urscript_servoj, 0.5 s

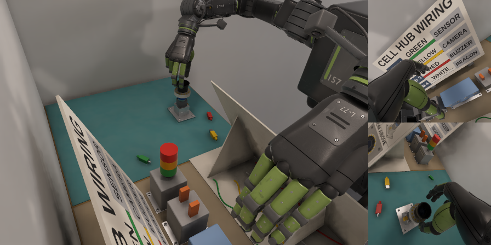R joints 114 108 -111 121 -78 62 151, 330 -399 145, 0 1 -100, 77 64 1, 58, tips 15 10 125, 24 83 126, 6 83 125, -10 41 64, -22 39 58. L joints 88 35 -55 103 61 -105 54, 518 149 323, 0 0 -100, -100 0 0, 96, tips 15 12 123, 21 -106 124, 4 -106 125, -13 -107 122, -28 -104 102. Torso joints 446. Base. Camera 729 247 588, -42 -65 -64, -86 50 6
servoj([1.9920, 1.8903, -1.9375, 2.1082, -1.3555, 1.0834, 2.6285]) # right
rq_move(100) # right
set_thumb([0.015, 0.010, 0.125]) # right
set_index([0.024, 0.083, 0.126]) # right
set_middle([0.006, 0.083, 0.125]) # right
set_ring([-0.010, 0.041, 0.064]) # right
set_little([-0.022, 0.039, 0.058]) # right
servoj([1.5339, 0.6096, -0.9595, 1.8023, 1.0637, -1.8376, 0.9507]) # left
rq_move(0) # left
set_thumb([0.015, 0.012, 0.123]) # left
set_index([0.021, -0.106, 0.124]) # left
set_middle([0.004, -0.106, 0.125]) # left
set_ring([-0.013, -0.107, 0.122]) # left
set_little([-0.028, -0.104, 0.102]) # left
set_torso([0.446])
set_base([0.000, 0.000, 0.0000])

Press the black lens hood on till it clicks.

servoj([2.0752, 1.8659, -1.7927, 2.0417, -1.2685, 1.2913, 2.6484]) # right
rq_move(99) # right
set_thumb([0.015, 0.010, 0.124]) # right
set_ring([-0.010, 0.040, 0.066]) # right
set_little([-0.022, 0.039, 0.059]) # right
set_base([0.000, 0.000, 0.0001])
